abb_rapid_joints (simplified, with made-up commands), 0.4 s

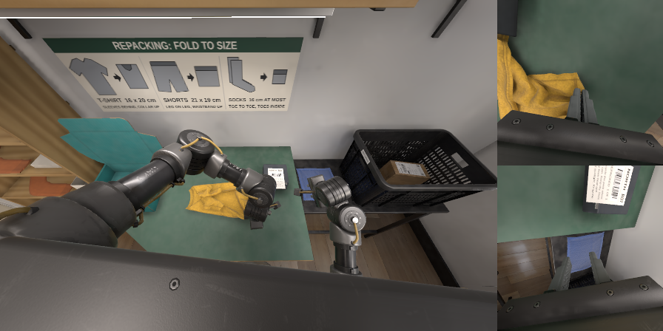R joints 0 0 0 123 -31 -95 -80, 466 -225 140, 47 -4 -88, 83 36 42, 35. L joints 67 -6 -118 95 -72 -34 115, 363 8 37, 17 4 -98, -97 -19 -18, 2. Torso joints 883. Base. Head 6 54. Camera 123 7 769, 58 6 -81, 10 -99 0
T_ROB_R: MoveAbsJ [-0.1,-0.3,-0.5,122.6,-30.6,-95.4,-80.1], v10, fine, tool0;
T_ROB_R: g_MoveTo 34.5;
T_ROB_L: MoveAbsJ [66.8,-5.8,-117.5,94.6,-71.8,-34.2,114.7], v10, fine, tool0;
T_ROB_L: g_MoveTo 2.4;
Set_torso [882.9];
Set_base [0.0,0.0,0.0];
Set_head [5.8,54.5];

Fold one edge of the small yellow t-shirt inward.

T_ROB_L: MoveAbsJ [65.2,-3.8,-117.2,95.2,-69.7,-32.6,112.4], v60, fine, tool0;
T_ROB_L: g_MoveTo 17.4;
Set_head [5.9,54.4];
